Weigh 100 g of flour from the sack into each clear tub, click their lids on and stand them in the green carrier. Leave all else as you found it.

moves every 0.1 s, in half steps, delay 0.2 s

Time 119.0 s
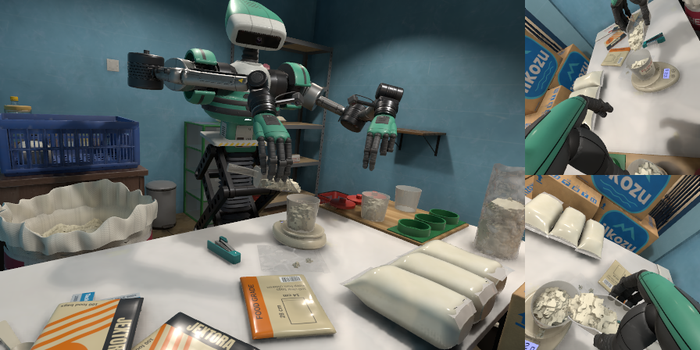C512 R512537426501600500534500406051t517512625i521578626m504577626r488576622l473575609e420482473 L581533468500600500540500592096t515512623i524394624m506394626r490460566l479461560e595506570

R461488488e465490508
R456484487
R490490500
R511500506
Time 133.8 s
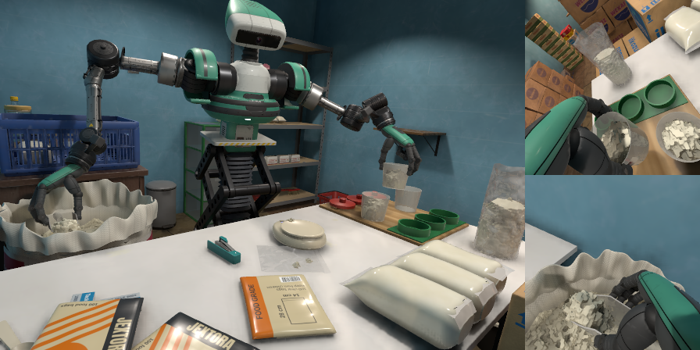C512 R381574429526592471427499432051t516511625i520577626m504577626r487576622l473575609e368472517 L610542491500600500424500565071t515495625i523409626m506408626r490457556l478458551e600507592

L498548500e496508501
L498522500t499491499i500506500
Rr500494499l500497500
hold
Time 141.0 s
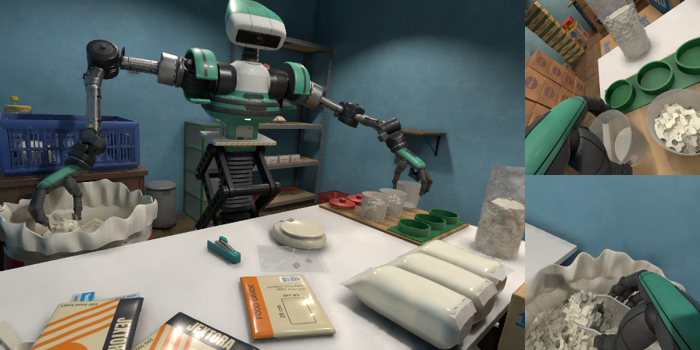C512 R381575429526592471427499432051t516511625i523577626m504577626r487576622l473574609e368472517 L630557506499600500423500564071t515495625i524409626m506408626r490458556l478458551e601503606

L478418482500506500500
L456442466500512500500
L432470449502518500500
L415486436502520500500t501492500i499504500r500499499e496518442
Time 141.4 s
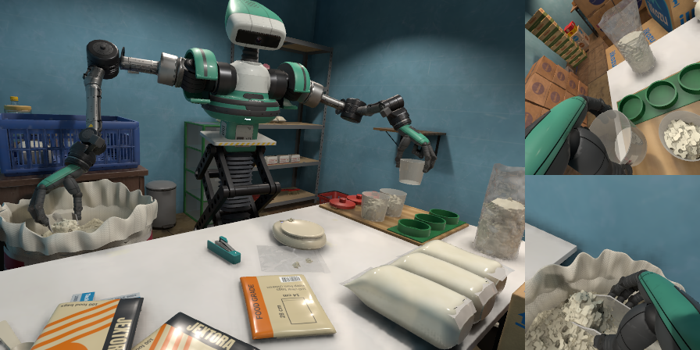C512 R381575429526592471427499432051t516511625i523577626m504577626r487576622l473574609e368472517 L628538504500600499424500565071t515495625i524409626m506408626r490458556l478458551e602499606

L405496430500522500500
L403498431498522500500
L403500431500522500500
L405498430500522500500
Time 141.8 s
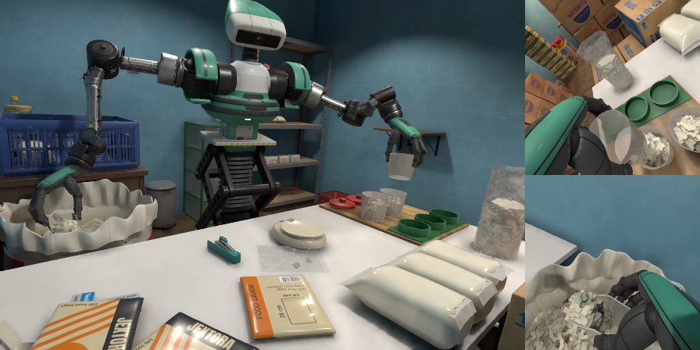C512 R381575429526592471427499432051t516511625i523577626m504577626r487576622l473574609e368472517 L610534490500600500435500576071t516495625i523409625m506409626r490457556l478458551e601504591

L405500430500524500500
L405500430498524500500
L405500430498522500500e470506425
L405498430498522500500e466500426
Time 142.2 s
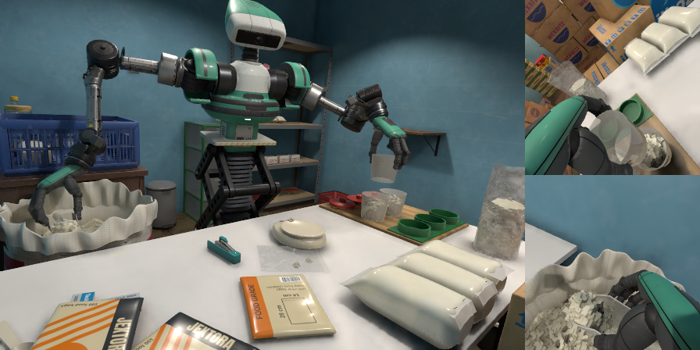C512 R381575429526592471427499432051t516511625i523577626m504577626r487576622l473574609e368472517 L591534476500600500449500586071t516495625i523409625m506409626r490457556l478458551e596508575

L405498430500522500500e461498424
L403498431500522500500
L403500431498522500500
L405498430498522500500
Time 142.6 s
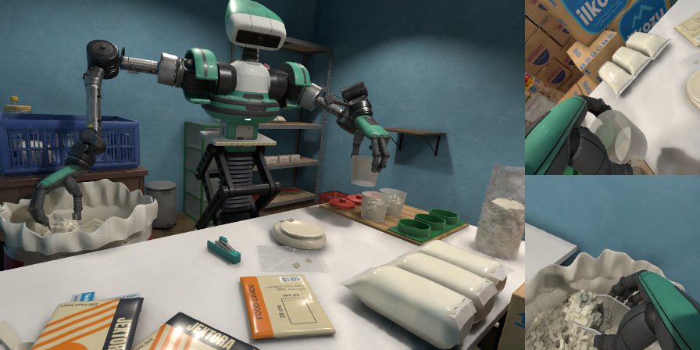C512 R381575429526592471427499432051t516511625i523577626m504577626r487576622l473574609e368472517 L574534463500600500461500592071t516495625i523409625m506409626r490457556l478458551e590508564

L407498430498522500500
L406498432498524500500
L405498430498524500500
L408502432498522500500
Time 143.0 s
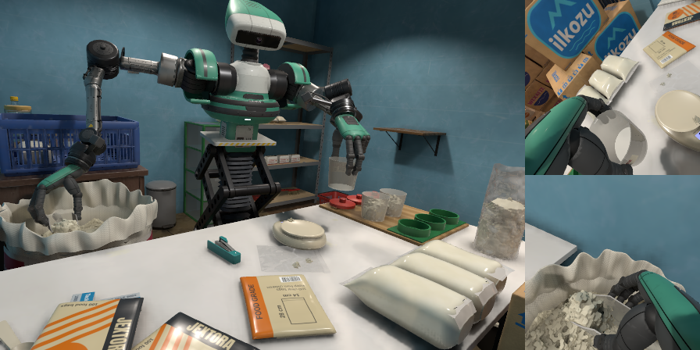C512 R381575429526592471427499432051t516511625i523577626m504577626r487576622l473574609e368472517 L552534446500600500478499597071t516495625i523409625m506409626r490457556l478458551e575506545

L420516441498518500500e432478451
L437534454498514500500
L464558473498508500500
Rt505558478i498469491r501493499 L485576487498504500500
